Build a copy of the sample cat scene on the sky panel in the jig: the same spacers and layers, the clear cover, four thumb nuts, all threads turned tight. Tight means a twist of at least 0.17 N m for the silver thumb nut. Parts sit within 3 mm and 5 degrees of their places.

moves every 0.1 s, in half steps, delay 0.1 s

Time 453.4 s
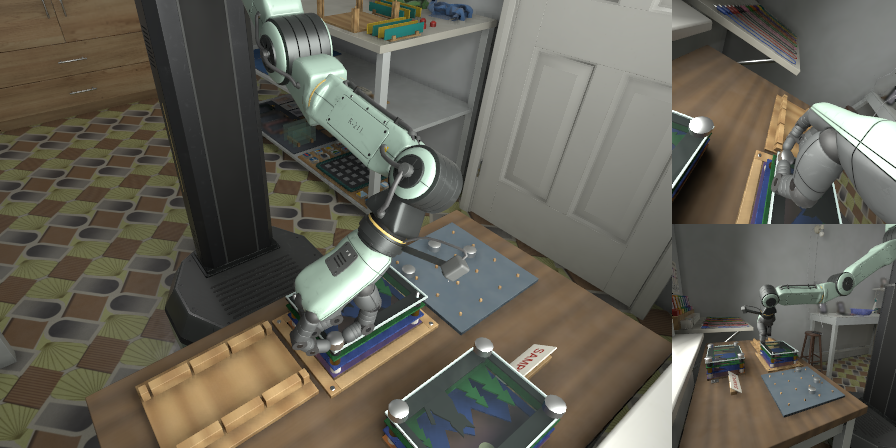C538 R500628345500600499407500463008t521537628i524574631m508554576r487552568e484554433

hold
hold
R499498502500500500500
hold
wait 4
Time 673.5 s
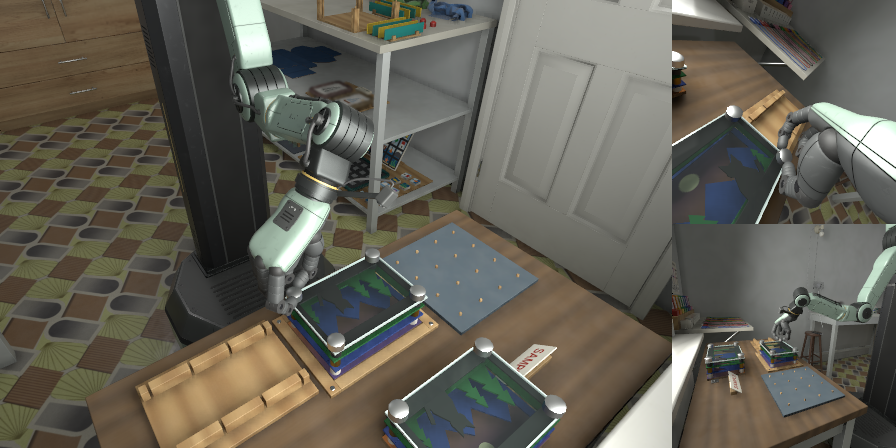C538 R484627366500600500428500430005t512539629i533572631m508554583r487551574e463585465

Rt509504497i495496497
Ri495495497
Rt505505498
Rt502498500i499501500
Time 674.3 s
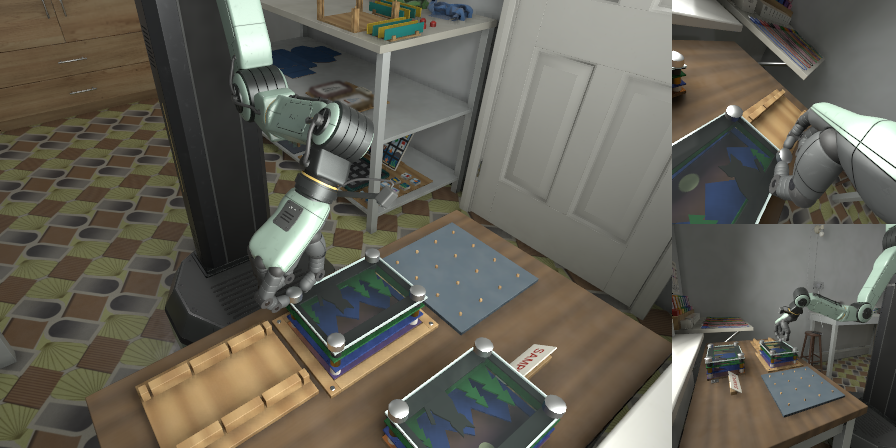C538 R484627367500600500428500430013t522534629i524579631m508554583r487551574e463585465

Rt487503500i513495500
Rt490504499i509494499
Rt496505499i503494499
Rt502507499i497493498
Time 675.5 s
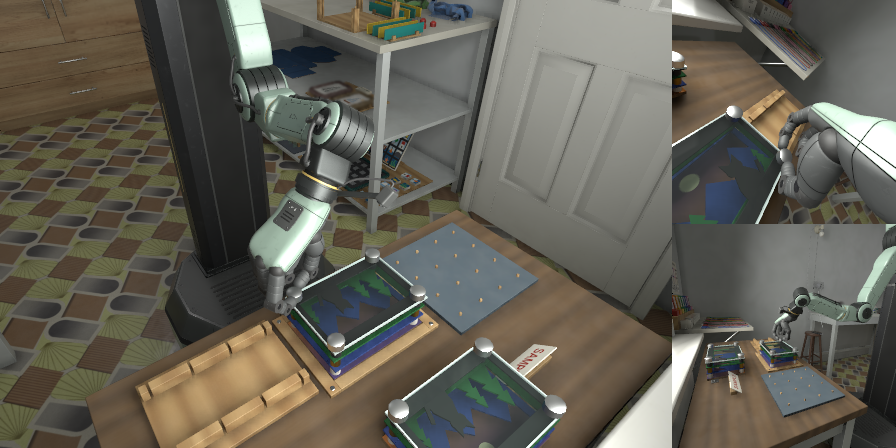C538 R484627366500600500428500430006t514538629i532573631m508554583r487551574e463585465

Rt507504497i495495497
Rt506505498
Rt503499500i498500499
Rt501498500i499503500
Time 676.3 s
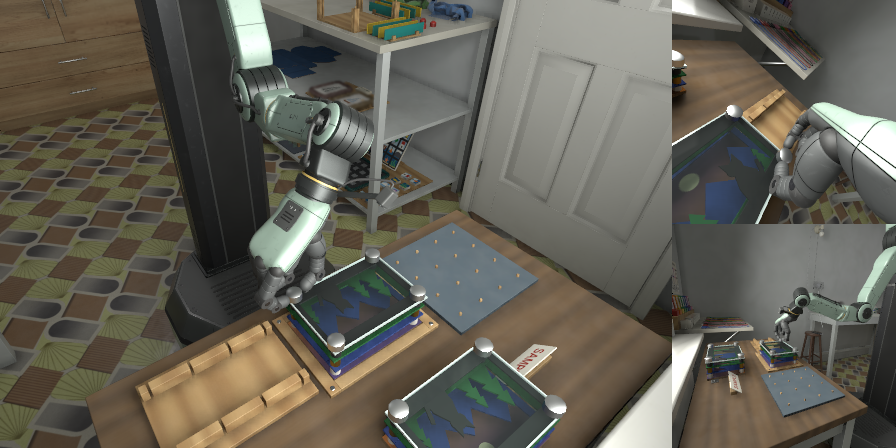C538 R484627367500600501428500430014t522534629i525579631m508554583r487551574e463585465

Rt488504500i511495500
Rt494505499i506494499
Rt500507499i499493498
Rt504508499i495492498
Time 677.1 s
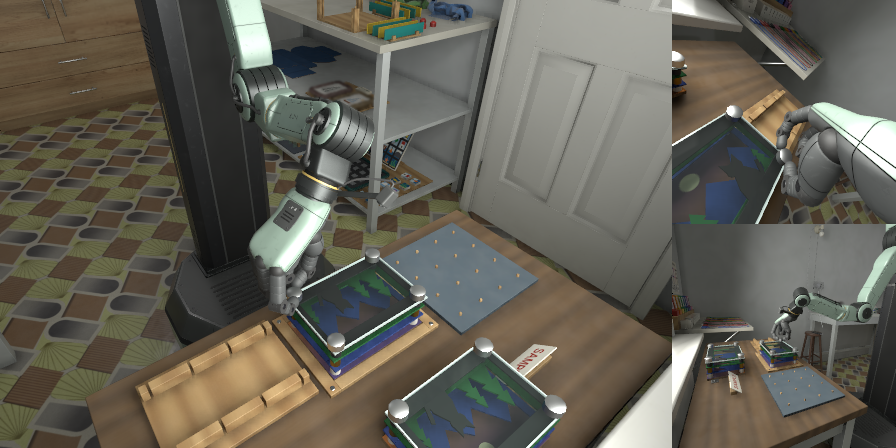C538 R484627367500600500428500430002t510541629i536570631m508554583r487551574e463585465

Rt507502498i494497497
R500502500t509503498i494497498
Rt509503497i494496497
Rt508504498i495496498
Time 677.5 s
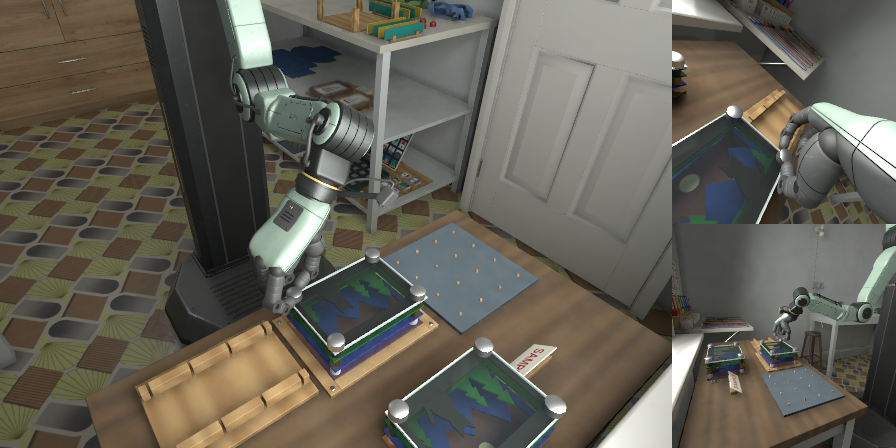C538 R484627366500600500428500430007t515538629i530573631m508554583r487551574e463585465

Rt507505498i496495498
Rt503499499i497499499
Rt502499499i499502499
Rt501498499i500504499
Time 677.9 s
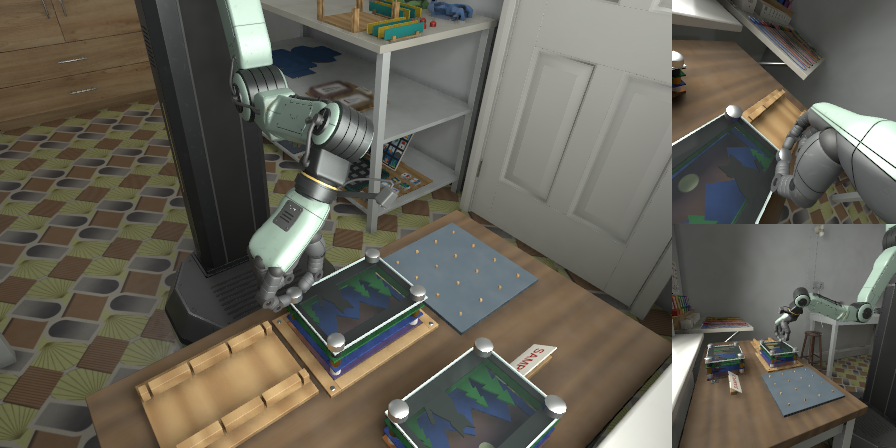C538 R484627367500600500428500430009t522536629i524575631m508554583r487551574e463585465

Rt499498500i502503500
Rt494499500i507501500
Rt488501500i511497500
Rt486503500i512495500
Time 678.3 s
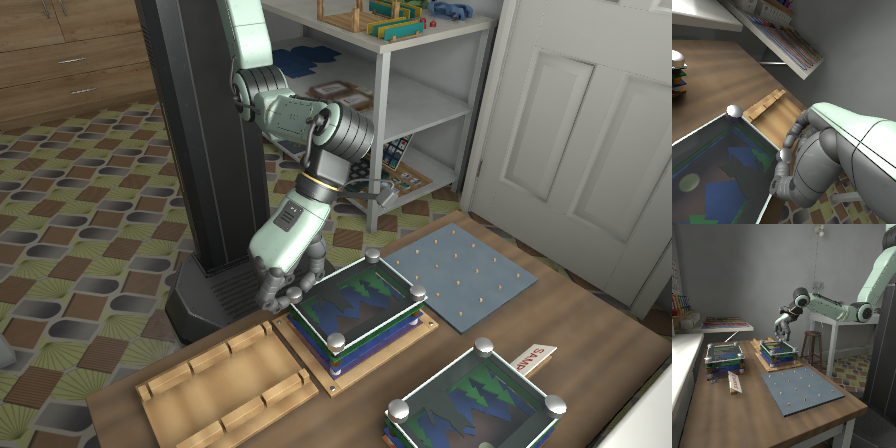C538 R484627367500600501428500430013t520534629i526579631m508554583r487551574e463585465

Rt491504500i508494500
Rt498506500i502494499
Rt504508499i497493498
Rt505508499i495493498
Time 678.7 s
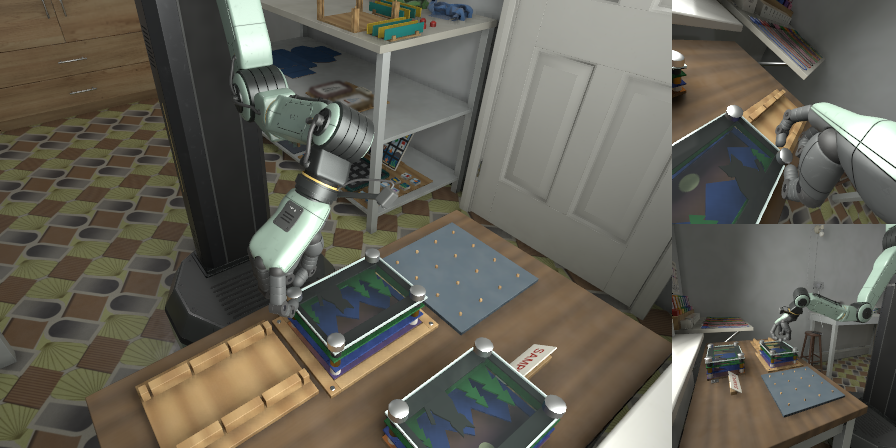C538 R484627367500600501428500430006t507538629i538572631m508554583r487551574e463585465

Rt505505499
Rt505504499i496496499
Rt507503498i496497498
Rt508503498i495497498
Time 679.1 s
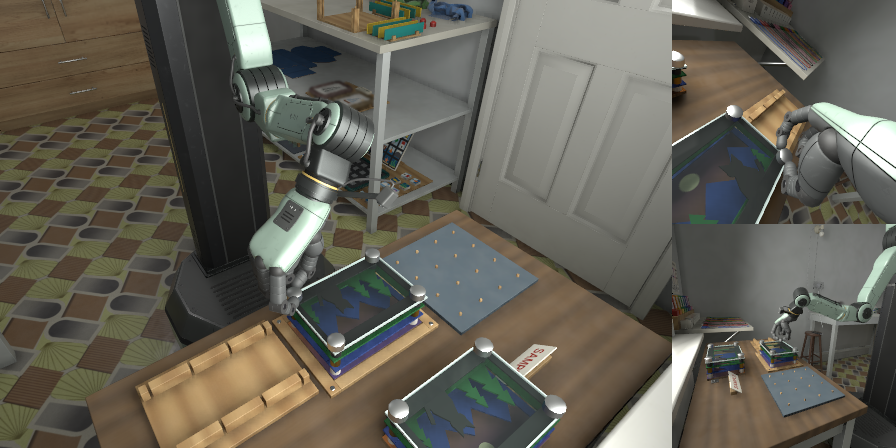C538 R484627367500600500428500430002t510541629i535570631m508554583r487551574e463585465

Rt508503498i494497498
Rt509503498i494497498
Rt508504498i494496498
Rt508505497i496495497
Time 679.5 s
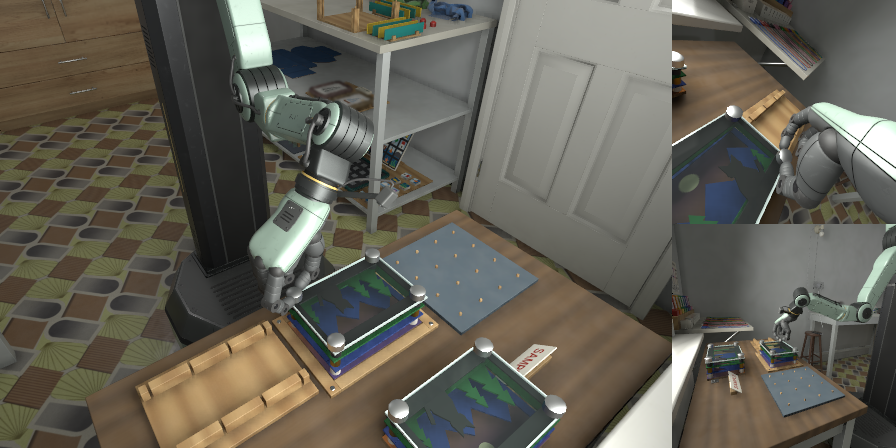C538 R484627366500600500428500430007t516537629i529574631m508554583r487551574e463585465

Ri497495497
Rt503499499i498501499
Rt501498499i499504499
Rt500497500i501504500
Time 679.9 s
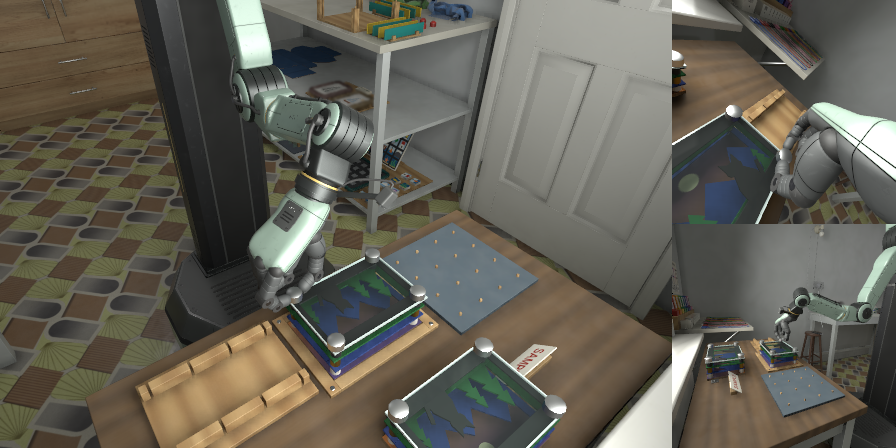C538 R484627367500600500428500430010t522536629i524576631m508554583r487551574e463585465

Rt496498500i505502500
Rt490500500i509499500
Rt486503500i512495500
Rt488504500i510494500
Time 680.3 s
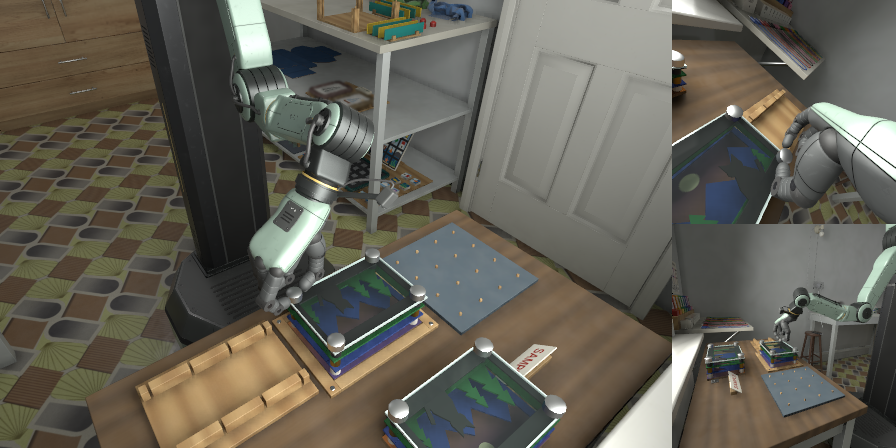C538 R484627366500600501428500430014t518533629i529579631m508554583r487551574e463585465

Rt495505500i504494500
Rt502507499i499493499
Rt506508499i496493498
Rt506506499i496495498
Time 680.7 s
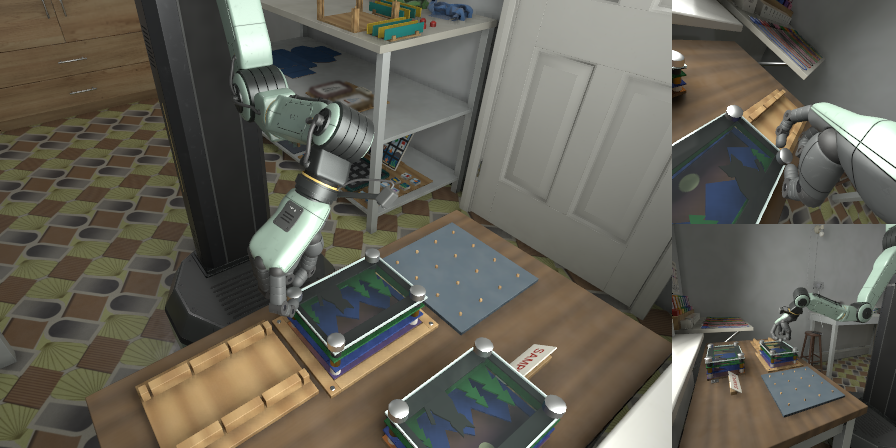C538 R484627366500600501428500430004t508539628i537571630m508554583r487551574e463585465

Rt505504499
Rt506503498i496497498
Rt506503498i495497498
Rt508503498i495497498
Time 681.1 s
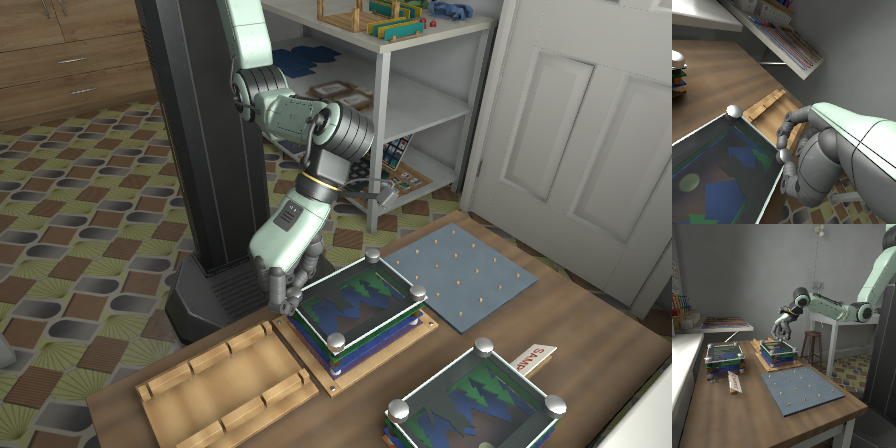C538 R484627367500600500428500430003t511540629i535570631m508554583r487551574e463585465

Rt508503498i494497497
Rt509504498i494497498
Rt509504498i495496498
Ri497495498
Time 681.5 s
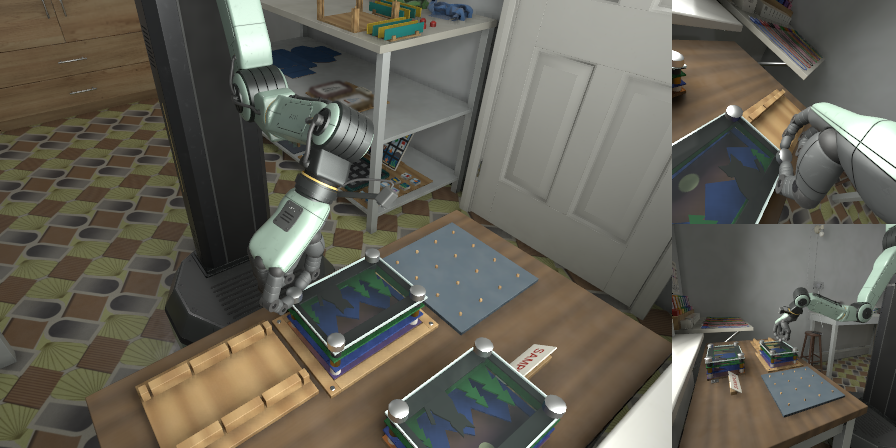C538 R484627367500600500428500430007t517537629i528574631m508554583r487551574e463585465

Rt503499499i497500499
Rt502498499i499503499
Rt501497499i500504499
Rt498498500i503503500
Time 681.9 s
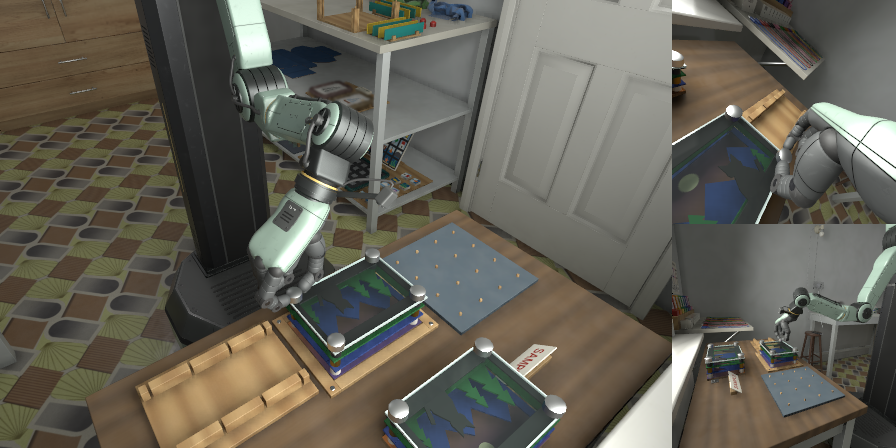C538 R484627367500600500428500430011t522535629i523577631m508554583r487551574e463585465

Rt492500500i507500500
Rt488502500i512497500
Rt487504500i512494500
Rt492505500i507494500
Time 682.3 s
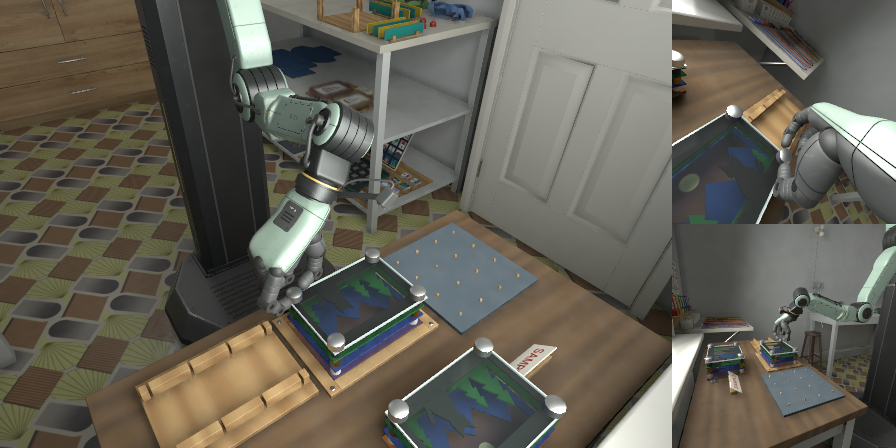C538 R484627366500600501428500430013t515534628i531578631m508554583r487551574e463585465

Rt499506500i500493499
Rt504507499i496493498
Rt505507499i495493498
Rt505504499i496496499
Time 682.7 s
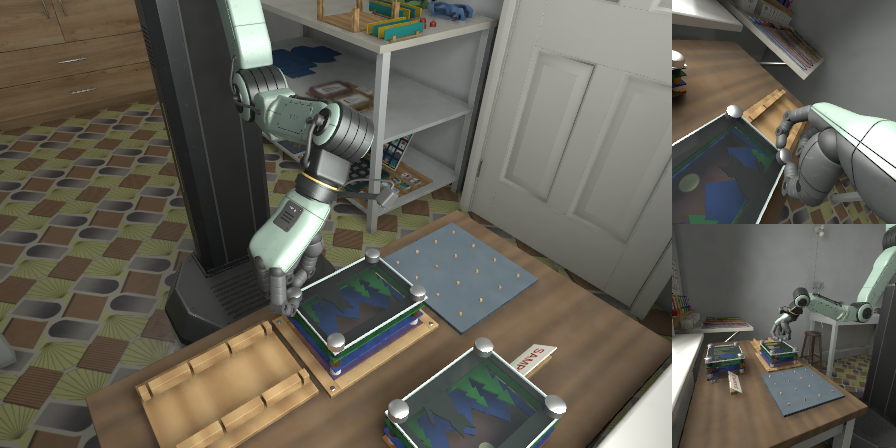C538 R484627367500600501428500430002t509540628i536570630m508554583r487551574e463585465

Rt506503499
Rt507503499i496497498
Rt507503498i495497497
Rt508503498i494497498
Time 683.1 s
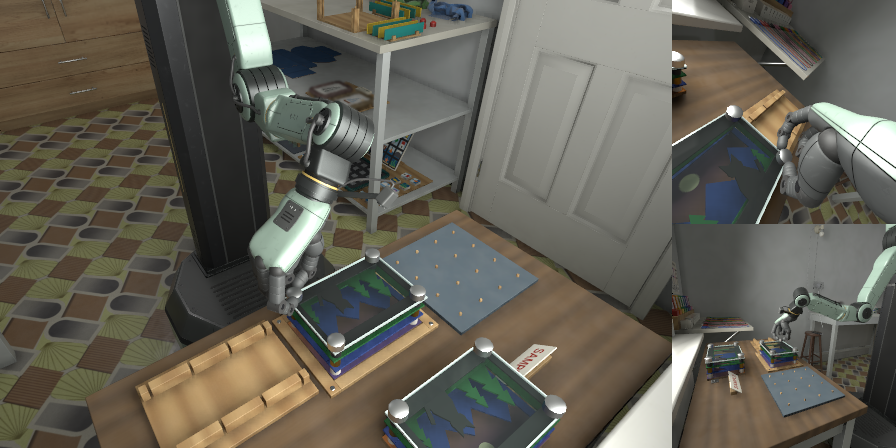C538 R484627366500600500428500430004t511540629i534571631m508554583r487551574e463585465

Rt509503498i494497498
Rt509504498i495496498
Rt508505498i496495498
hold
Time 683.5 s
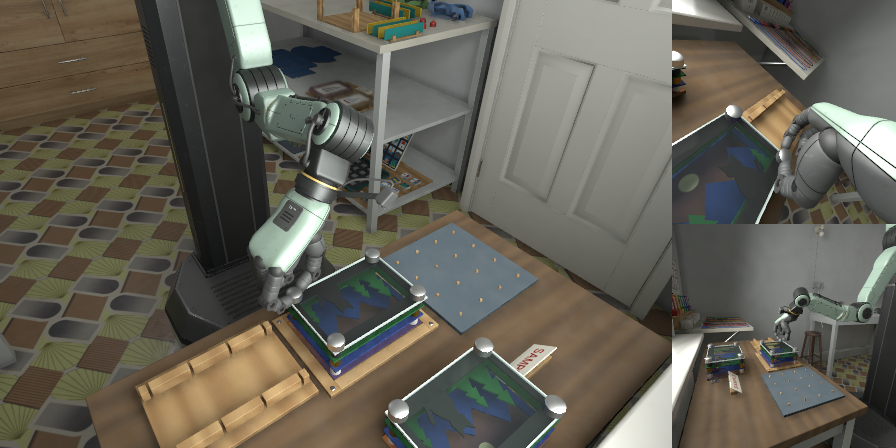C538 R484627367500600500428500430008t519537629i527575631m508554583r487551574e463585465

Rt502499499i498502499
Rt502497499i500504499
Rt500497499i501504499
Rt495499500i506502500
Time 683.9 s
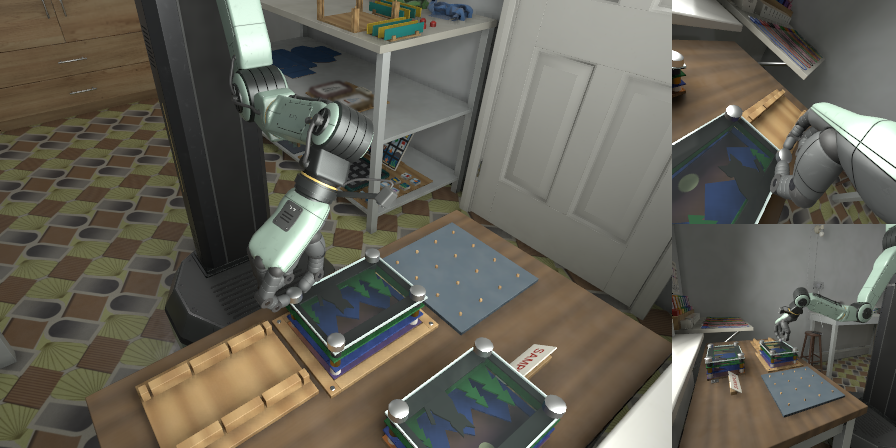C538 R484627367500600500428500430011t522535629i523577631m508554583r487551574e463585465

R500500500t489501500i510498500
Rt486503500i512495500
Rt490505500i509494500
Rt496506500i503494500
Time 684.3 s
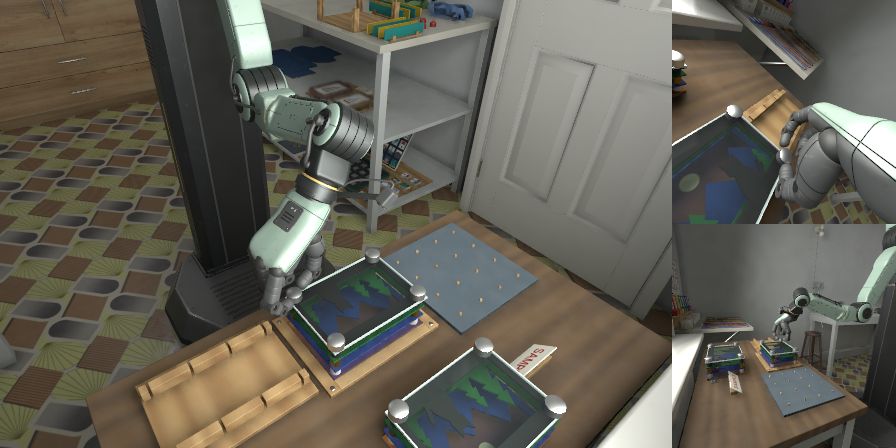C538 R484627367500600501428500430011t512535628i534577631m508554583r487551574e463585465

Rt503507500i498493499
Rt505508499i495493498
Rt506505499
hold
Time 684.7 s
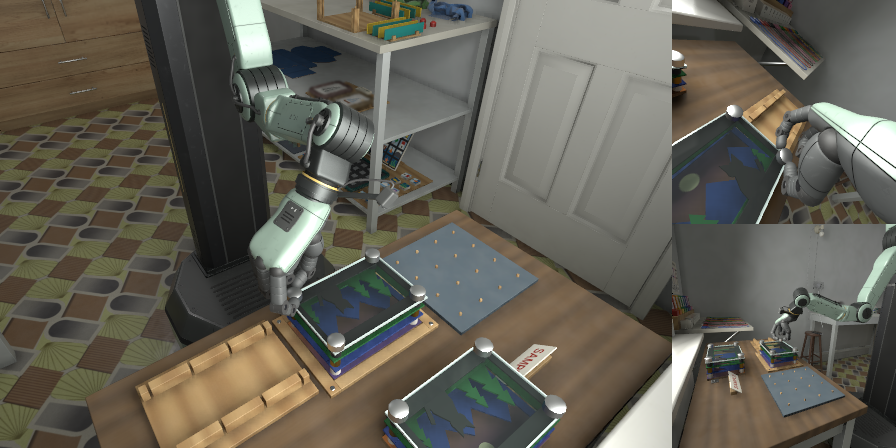C538 R484627367500600501428500430002t509541629i536570630m508554583r487551574e463585465

Rt506503498i496497498
Rt507503498i495497498
Rt508503498i494497498
Rt508503498i494497497
